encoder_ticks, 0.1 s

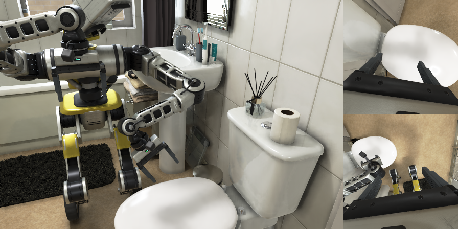R joints 117 17 -86 87 -64 102 -106, 403 -28 499, 0 0 -100, 0 -100 0, 110. L joints 73 33 -99 108 49 -107 78, 427 210 187, 25 53 -81, 10 -85 -52, 95. Torso joints 168. Camera 1162 -18 784, -85 30 -44, 33 95 0
3385,2243,1066,3038,1321,3213,837,110,2879,2427,927,3278,2601,834,2940,95,168

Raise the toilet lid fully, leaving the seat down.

3384,2243,1065,3039,1321,3212,837,110,2889,2305,845,3207,2640,854,2964,95,169
